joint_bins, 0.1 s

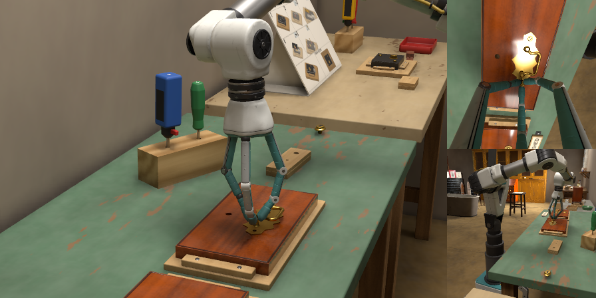R joints 117 -4 -113 85 -59 69 93, 409 204 903, -9 3 -100, -96 26 10, 7, tips 0 -8 199, 10 6 199, -9 6 199. Torso joints 283. Base. Camera -45 1257 1428, 41 -85 -33, -90 -44 1

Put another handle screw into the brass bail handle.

121 131 130 122 134 132 119 0 128 128 128 128 128 128 128 128 128 128 128 128 128
